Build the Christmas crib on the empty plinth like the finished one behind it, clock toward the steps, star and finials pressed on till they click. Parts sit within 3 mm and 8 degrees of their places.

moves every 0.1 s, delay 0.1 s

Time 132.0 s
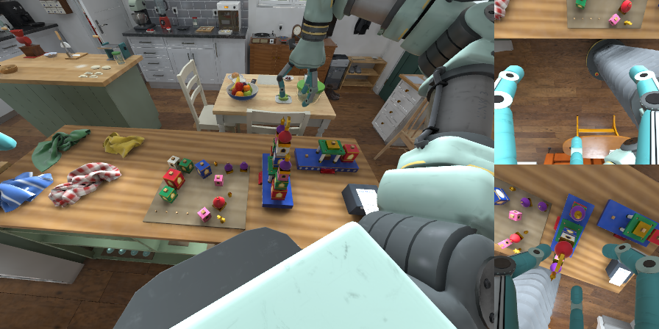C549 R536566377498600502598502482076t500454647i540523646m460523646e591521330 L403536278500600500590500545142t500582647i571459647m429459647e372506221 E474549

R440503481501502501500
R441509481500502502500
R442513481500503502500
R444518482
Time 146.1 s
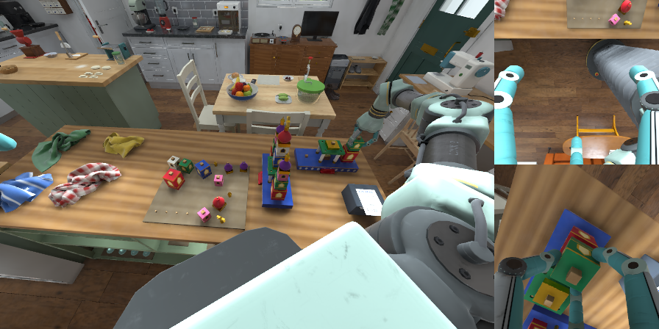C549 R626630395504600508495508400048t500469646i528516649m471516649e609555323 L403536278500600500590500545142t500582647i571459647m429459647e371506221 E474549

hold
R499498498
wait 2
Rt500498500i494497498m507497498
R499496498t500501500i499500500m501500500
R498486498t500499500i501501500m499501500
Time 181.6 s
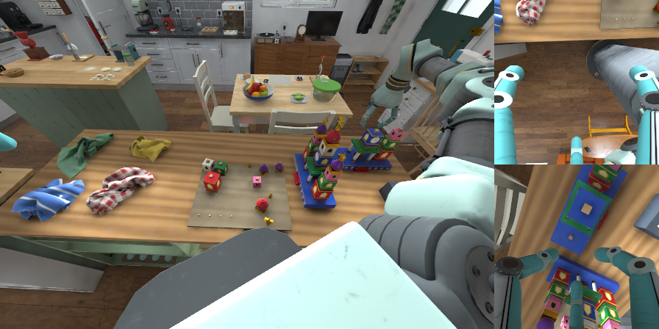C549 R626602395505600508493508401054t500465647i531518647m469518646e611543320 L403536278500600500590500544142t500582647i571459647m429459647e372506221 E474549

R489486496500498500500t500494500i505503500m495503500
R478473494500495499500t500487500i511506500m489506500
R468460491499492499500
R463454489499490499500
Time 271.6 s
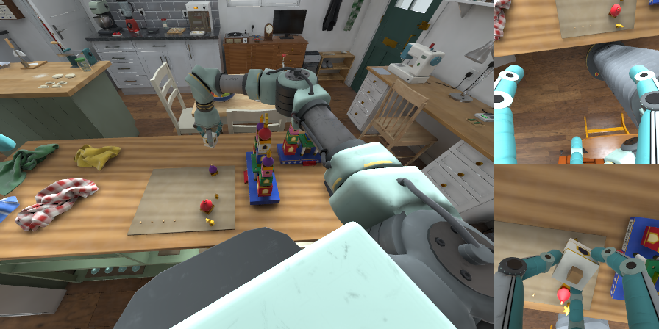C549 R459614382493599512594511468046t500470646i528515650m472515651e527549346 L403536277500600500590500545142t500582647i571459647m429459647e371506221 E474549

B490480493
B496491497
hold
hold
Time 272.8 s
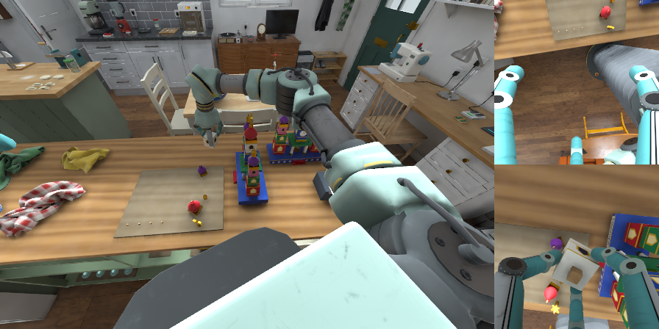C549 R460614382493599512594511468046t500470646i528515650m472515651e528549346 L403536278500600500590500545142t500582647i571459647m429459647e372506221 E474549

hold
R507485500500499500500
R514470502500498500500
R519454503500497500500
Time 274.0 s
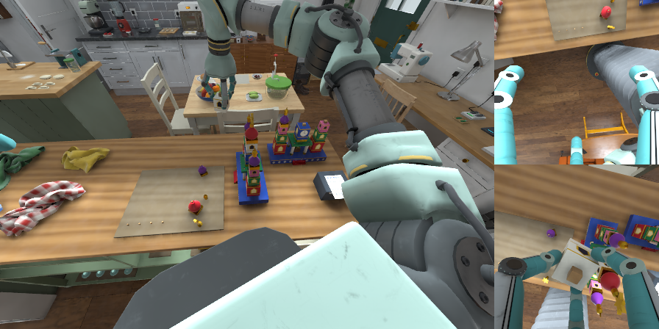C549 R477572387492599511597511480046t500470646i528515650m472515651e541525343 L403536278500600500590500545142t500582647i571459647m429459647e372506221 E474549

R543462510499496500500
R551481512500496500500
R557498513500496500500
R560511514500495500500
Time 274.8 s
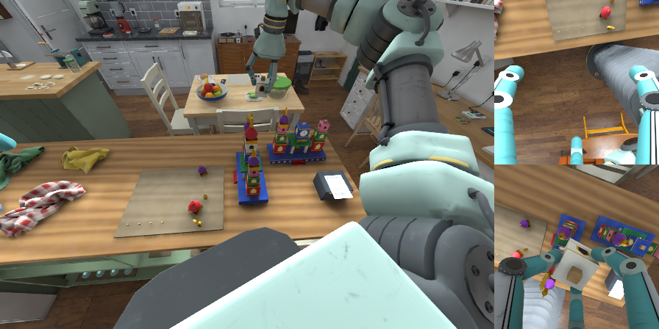C549 R515566397491599509599510491046t500470646i528515650m472515651e565520340 L403536278500600500590500545142t500582647i571459647m429459647e372506221 E474549

R557517513500496500500
R557517513500495500500
R557517514500495500500
R556520513500496500500
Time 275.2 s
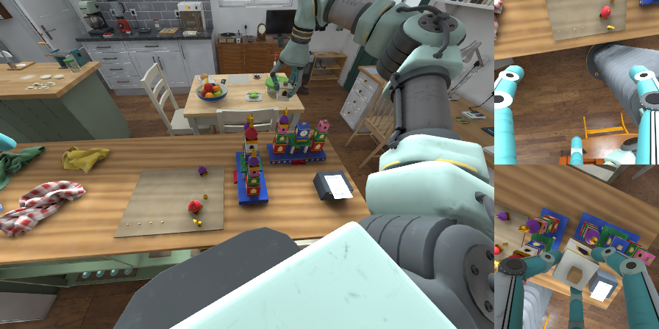C549 R536572403490599509599510497046t500470646i528515650m472515651e577525338 L403536278500600500590500545142t500582647i571459647m429459647e372506221 E474549

R555523513501496500500
R551528512501496500500
R545534510500495499500
R536540507500495499500
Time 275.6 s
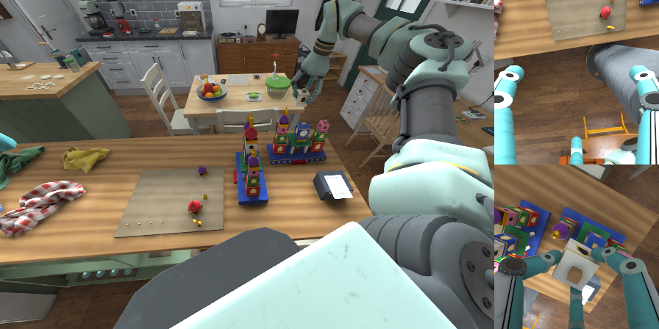C549 R556582409489599508599511502046t500470646i528515650m472515651e584531337 L403536278500600500590500545142t500582647i571459647m429459647e372506221 E474549

R526542505500496499500
R516539503501496500500
R509534501501497500500
R505527499
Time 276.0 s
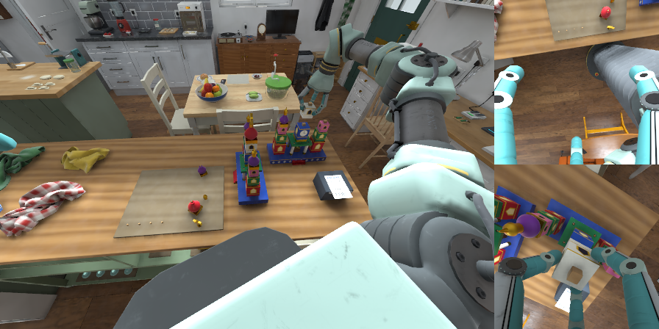C549 R565598411489599508599510508046t500470646i528515650m472515651e587539337 L403536278500600500590500545142t500582647i571459647m429459647e372506221 E474549

R502520498500499500500
R500510497
R499503498
hold
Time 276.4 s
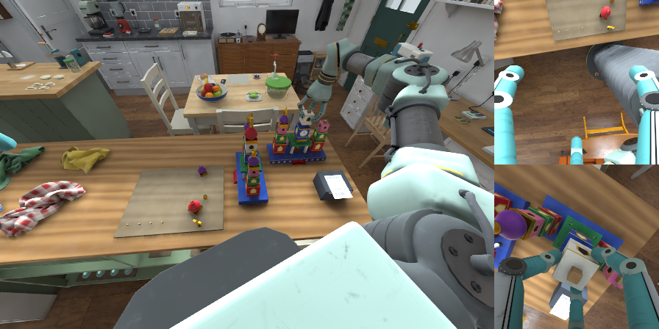C549 R566605412489599507599510509046t500470646i528515650m472515651e588544337 L403536278500600500590500545142t500582647i571459647m429459647e372506221 E474549

hold
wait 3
R498497497
hold
hold
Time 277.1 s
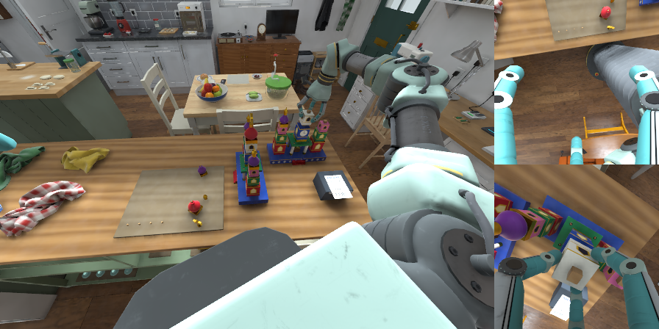C549 R566606412489599507599510509046t500470646i528515650m472515651e588544338 L403536278500600500590500545142t500582647i571459647m429459647e372506221 E474549

hold
R498499497499500497500
R497500497498500495500
R496502498499500495500
R498504498
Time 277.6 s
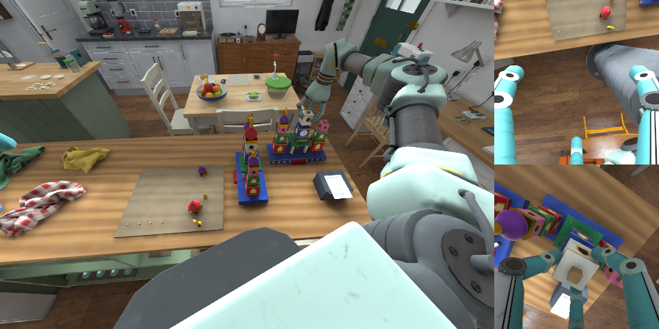C549 R566606411491599507599508509046t500470646i528515650m472515651e586544338 L403536278500600500590500545142t500582647i571459647m429459647e372506221 E474549

R499506498500500499500
R500506498
R500506498
R500504498
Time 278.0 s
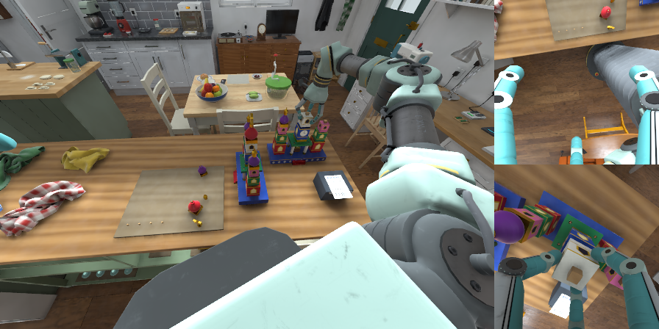C549 R565608411494600506599505509046t500470646i528515650m472515651e586544339 L403536278500600500590500545142t500582647i571459647m429459647e372506221 E474549

R500502498
hold
hold
hold
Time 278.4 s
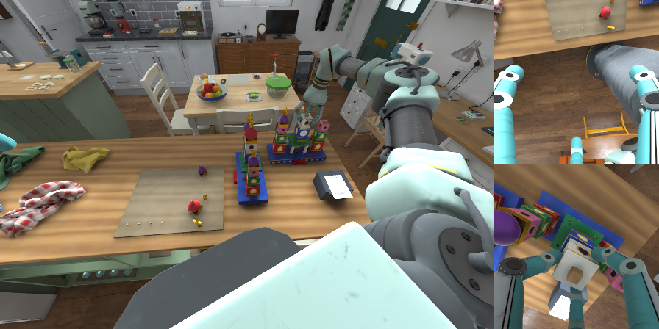C549 R565610411494600506599505509046t500470646i528515650m472515651e585545339 L403536278500600500590500545142t500582647i571459647m429459647e372506221 E474549

Rt500499500i494498499m506498499
Rt500499500i499500500m501500500
Rt500499500i501501500m499501500
Rt500498500i502502500m498502500
Rt500496500i503502499m497502499
Rt500492500i508505498m492505497
Rt500490500i508505497m491505496
Rt500494500i505504498m495504497
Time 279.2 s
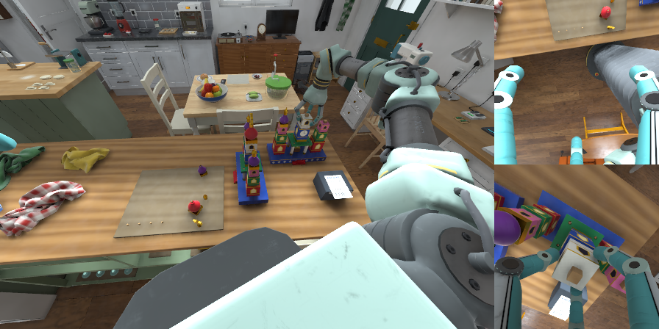C549 R565610411494600506599505509055t500464646i531517649m468518650e585545339 L403536278500600500590500545142t500582647i571459647m429459647e372506221 E474549

Rt500499500i501502498m499501498
Ri499500499m502500499
R499492497
R497480497i499500500m501499500
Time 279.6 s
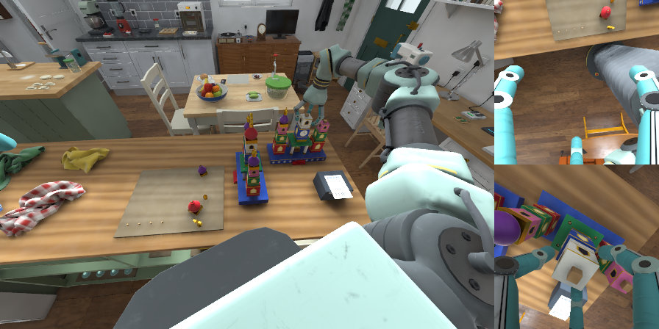C549 R565610411494600506599505509065t500460646i535520646m464521647e585545339 L403536278500600500590500545142t500582647i571459647m429459647e372506221 E474549

R492465496500499500500i499500500m501499500
R485453493501497499500
R474448490501495498500
R465449487501493498500
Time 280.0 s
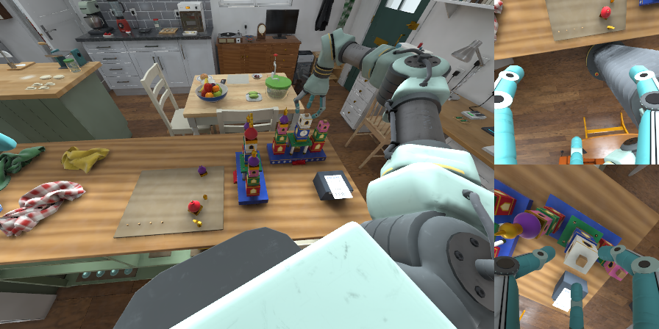C549 R562597410495600506599505511064t500460646i535520646m465520647e585540338 L403536278500600500590500545142t500582647i571459647m429459647e372506221 E474549

R456455485501492498500
R451461484502492498500
R447466483502492498500
R446469482502492498500
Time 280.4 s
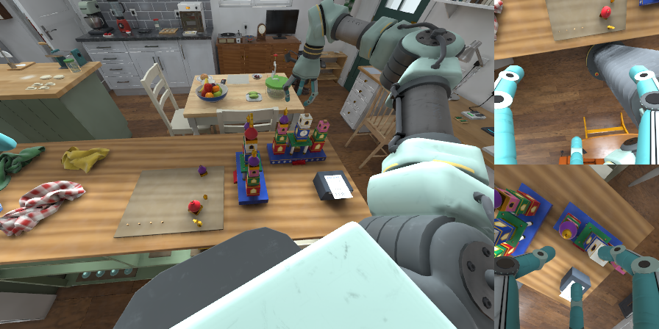C549 R548583406496600508598502520064t500460646i535520646m465520647e582530338 L403536278500600500590500545142t500582647i571459647m429459647e372506221 E474549

R445471482501492498500
R444473481501491498500
R443476481501491498500
R442479481502492499500
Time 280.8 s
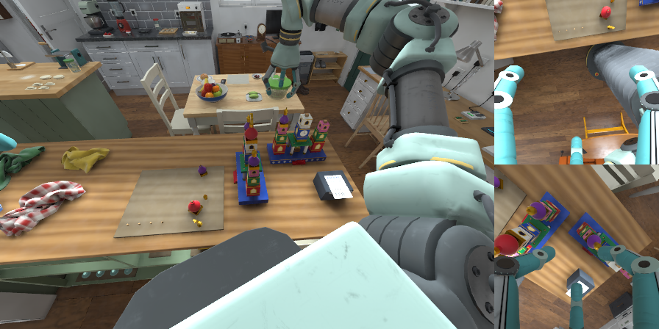C549 R525571399499600510595498532064t500460646i535520646m465520647e573523339 L403536278500600500590500545142t500582647i571459647m429459647e372506221 E474549

R442483481502492499500
R441487481502492499500
R440492480502492498500
R440498480502492498500
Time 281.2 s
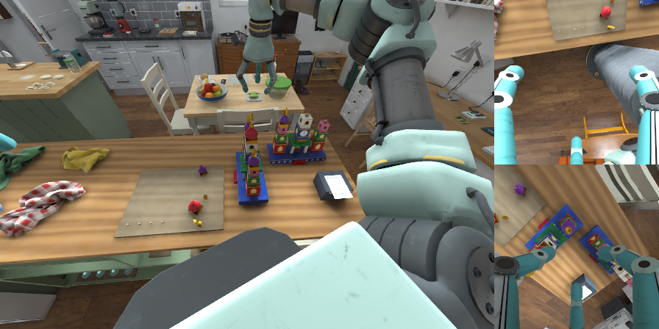C549 R503565392499599512591496542064t500460646i535520646m465520647e560517340 L403536278500600500590500545142t500582647i571459647m429459647e372506221 E474549

R442507481502492499500
R444517482502492499500
R449528483502491499500
R455537485503491499500
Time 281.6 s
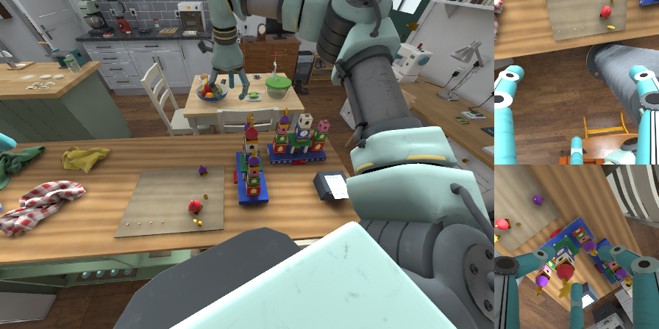C549 R482569386501599515586492551064t500460646i535520646m465520647e544517341 L403536278500600500590500545142t500582647i571459647m429459647e372506221 E474549

R462544487503492500500
R467550489503492500500
R471554490502492500500e477536507
R473555490502492499500e475540506
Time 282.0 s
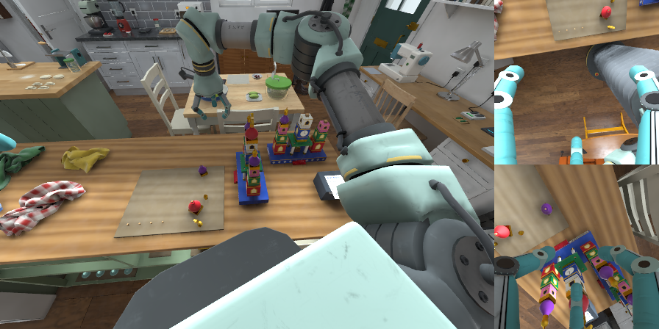C549 R468584382500598518581489558064t500460646i535520646m465520647e534525343 L403536278500600500590500545142t500582647i571459647m429459647e372506221 E474549

R475555491502492499500e476540504
R475555491503491499500e476537501
R475555491503492500500
R475556490503492500500
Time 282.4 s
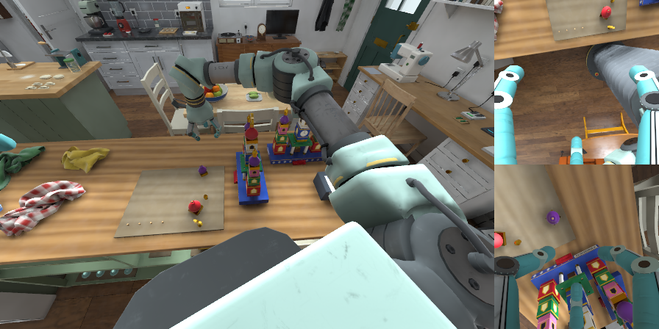C549 R457608378499598521573486567064t500460646i535520646m465520647e525539344 L403536278500600500590500545142t500582647i571459647m429459647e372506221 E474549

R476555491503492500500
R478553492503491500500
R481549493503492500500
R486543494502492500500
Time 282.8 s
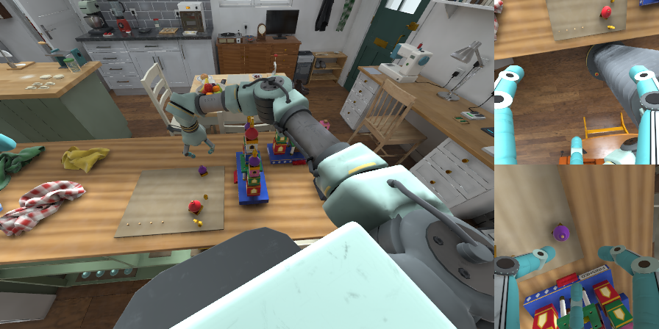C549 R447629375498597524565483574064t500460646i535520646m465520647e516552343 L403536278500600500590500545142t500582647i571459647m429459647e372506221 E474549

R491536495502494500500
R495528497
R498519498
hold
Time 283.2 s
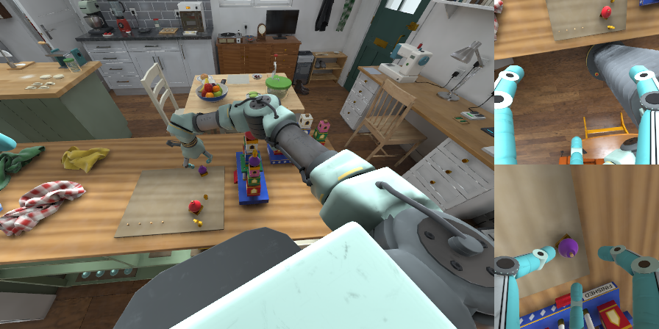C549 R443642374497597526560482578064t500460646i535520646m465520647e511562340 L403536278500600500590500545142t500582647i571459647m429459647e373506221 E474549

hold
hold
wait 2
R502499500
R503499501
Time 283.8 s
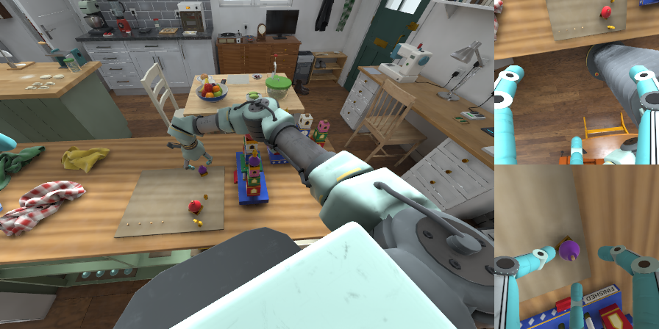C549 R443644374496597526560482578064t500460646i535520646m465520647e510564340 L403536278500600500590500545142t500582647i571459647m429459647e372506221 E474549

R504499500
hold
R502498499
hold
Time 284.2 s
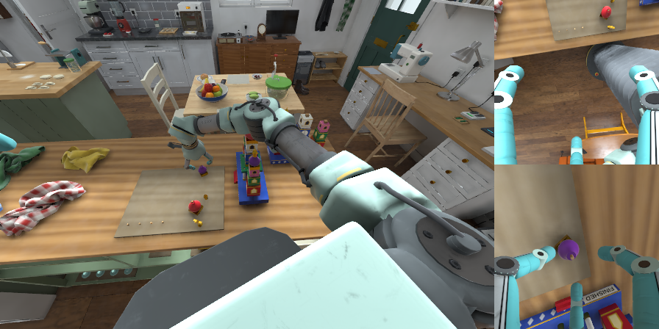C549 R444644374496597526560482578064t500460646i535520646m465520647e511564340 L403536278500600500590500545142t500582647i571459647m429459647e372506221 E474549

hold
R501511499
R502523499
R502531498
R502529499
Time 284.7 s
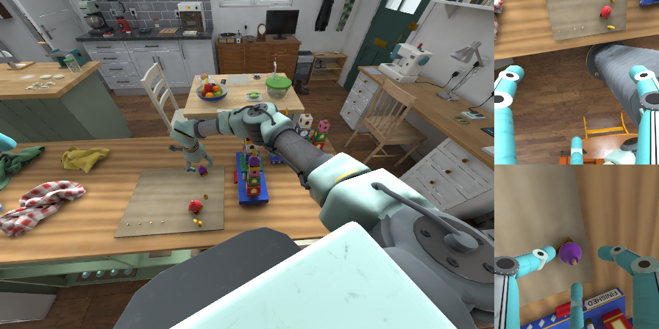C549 R444649374496597526560482578064t500460646i535520646m465520647e510567339 L403536278500600500590500545142t500582647i571459647m429459647e372506221 E474549

R502524499
R502518499
R502509498
hold
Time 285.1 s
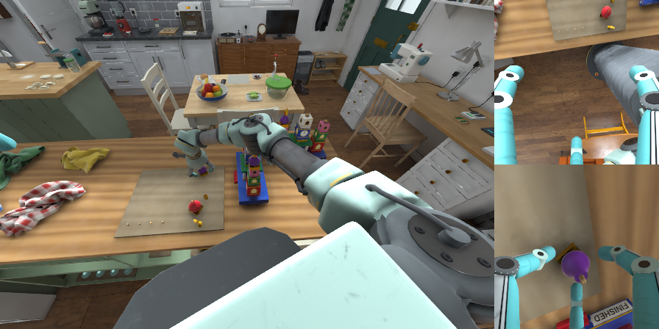C549 R444658374496597526560482578064t500460646i535520646m465520647e508574337 L403536278500600500590500545142t500582647i571459647m429459647e372506221 E474549

hold
Rt500504500i497498500m504498500
Ri496497500
Rt500505500m504497500
Rt500504500i496498500m504497500
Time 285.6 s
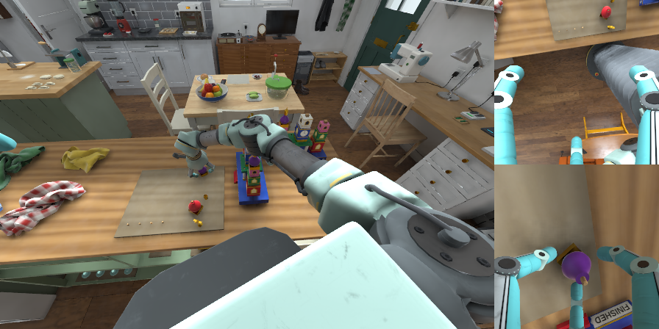C549 R444659374496597526560482578059t500463646i533519646m468519647e508574337 L403536278500600500590500545142t500582647i571459647m429459647e372506221 E474549

Rt500504500i496498500m504497500
Rt500504500i496498500m505498500
Rt500504500i496498500m505498500
Rt500504500i496498500m505498500
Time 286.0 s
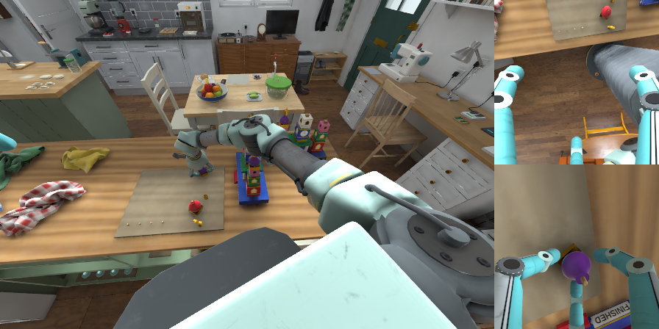C549 R444659374496597526560482578049t500467646i528516646m472516647e508574337 L403536278500600500590500545142t500582647i571459647m429459647e372506221 E474549

Rt500504500i496498500m504497500
Rt500504500i496498500m504497500
Rt500504500i496498500m504497500
Rt500504500i496498500m505497500
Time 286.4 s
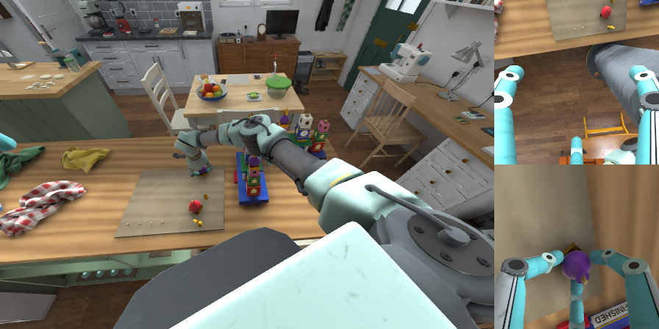C549 R444658374496597526560482578039t500472646i524514646m477513647e508574337 L403536278500600500590500545142t500582647i571459647m429459647e372506221 E474549

Rt500502499i497498499m504498498
Rt500508497i489493495m512493494
Rt500514494i482489491m519489490
R501499499t500516493i480488489m520489489
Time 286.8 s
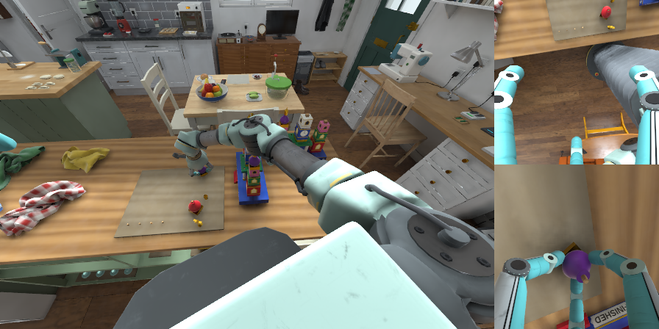C549 R444658374496597526560482578035t500473646i523513647m479512647e508574337 L403536278500600500590500545142t500582647i571459647m429459647e372506221 E474549

Ri480489490m519489490
hold
hold
R502484499
R503467500500501500500
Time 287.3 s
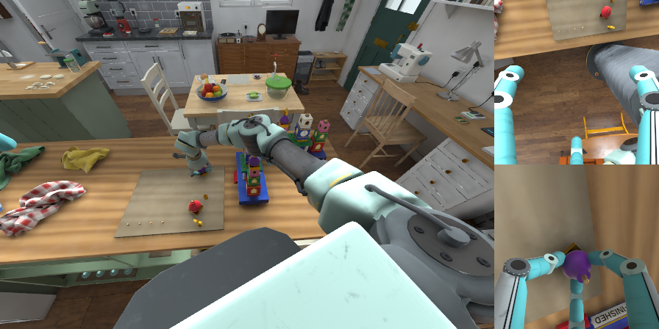C549 R443659374496597526560482578033t500475646i522513646m480512646e508574337 L403536278500600500590500545142t500582647i571459647m429459647e372506221 E474549

R505449501500502500500
R508442500500503500500
R512438501500504500500e516463510
R515437502500504500500
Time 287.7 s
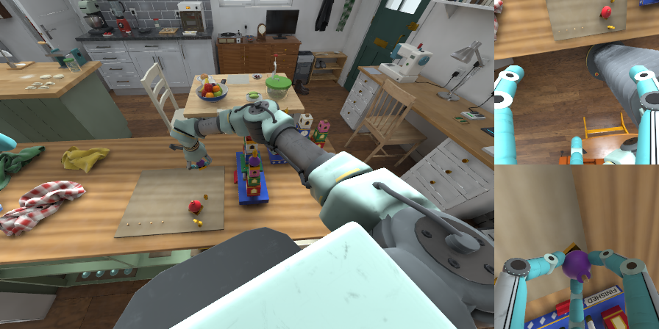C549 R444646374497597526561481577033t500475646i522513646m480512646e511563340 L403536278500600500590500545142t500582647i571459647m429459647e373506221 E474549

R518438504500504500500
R521439505500504500500
R524440505500504500500
R527441505500504500500
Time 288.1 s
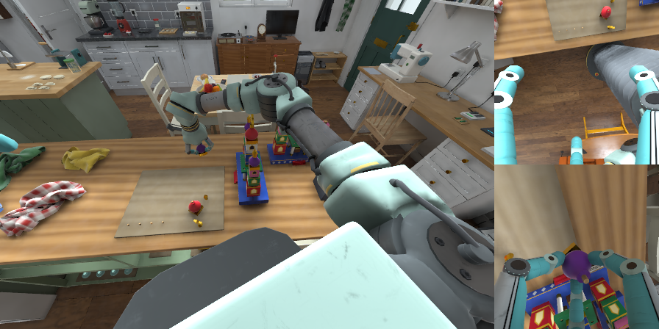C549 R449624376498596527565481574033t500475646i522513646m480512646e519549344 L403537278500600500590500545142t500582647i571459647m429459647e372506221 E474549

R529442505500504500500
R530442506500504500500
R530442506500504500500
R529443507500504500500
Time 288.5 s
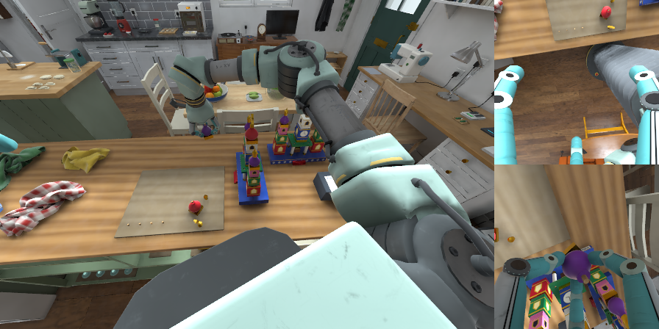C549 R460600378499596527569481570033t500475646i522513646m480512646e529534344 L403537278500600500590500545142t500582647i571459647m429459647e372506221 E474549

R530444507500504500500
R532445507500504500500
R536447508500504500500
R541451509500504500500
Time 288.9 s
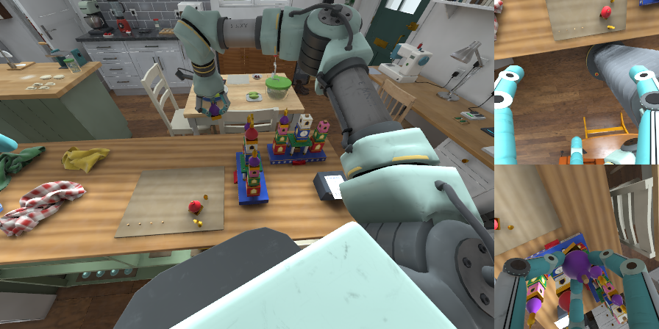C549 R469581381500596527572481567033t500475646i522513646m480512646e538521342 L403537278500600500590500545142t500582647i571459647m429459647e372506221 E474549

R548460511500504500500
R554470512500504500500
R558483514500504500500
R561494515500504500500
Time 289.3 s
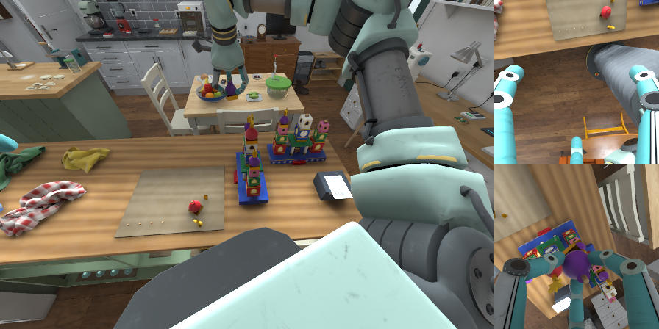C549 R487564386501596527576482562033t500475646i522513646m480512646e551513339 L403537278500600500590500545142t500582647i571459647m429459647e372506221 E474549

R562504515500504500500e543512497
R561510514500504500500
R560514514500504500500
R559516514500504500500
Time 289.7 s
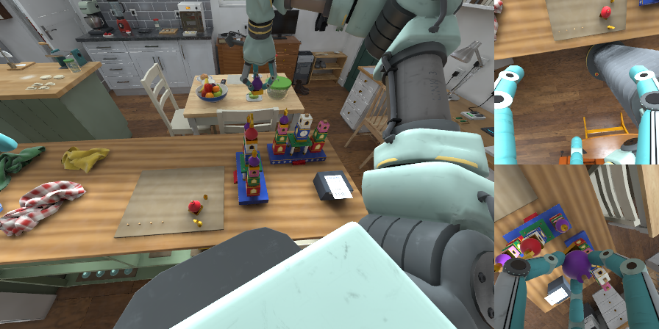C549 R510563392502596527579482558033t500475646i522513646m480512646e568515337 L403536278500600500590500545142t500582647i571459647m429459647e372506221 E474549

R558518513501504499500
R557520513501504499500
R557522513500504500500
R557523513500504500500
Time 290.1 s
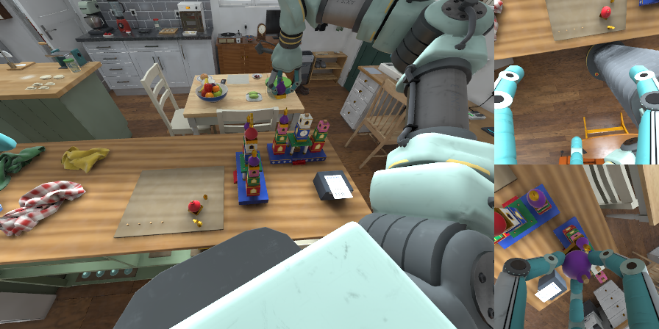C549 R531570398504596527582481554033t500475646i522513646m480512646e582521335 L403536278500600500590500545142t500582647i571459647m429459647e372506221 E474549

R557523513501504500500
R557523513501504500500
R556523513501504500500
R556522513500504500500
